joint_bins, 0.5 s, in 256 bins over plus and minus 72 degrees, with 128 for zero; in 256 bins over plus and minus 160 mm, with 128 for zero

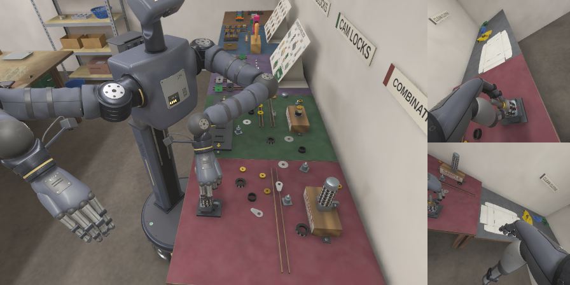R joints 64 124 -52 118 114 -60 -6, 330 -500 273, 0 0 -100, 100 9 0, 96, tips 15 -12 123, 21 106 124, 4 106 125, -13 107 122, -28 104 102. L joints 83 -4 -93 101 48 -75 70, 403 -199 93, 0 0 -100, -76 65 0, 13, tips 16 -34 124, 24 -62 125, 6 -62 125, -10 -42 56, -22 -42 51. Torso joints 686. Camera 759 -568 753, -48 58 -66, 79 60 -5

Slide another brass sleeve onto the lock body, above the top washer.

128 128 128 128 128 128 128 255 128 128 128 128 128 128 128 128 128 128 128 128 128 128 128 128 128 129 128 129 128 128 39 128 135 130 129 124 129 128 123 130 128 128 128 128 128 128 128
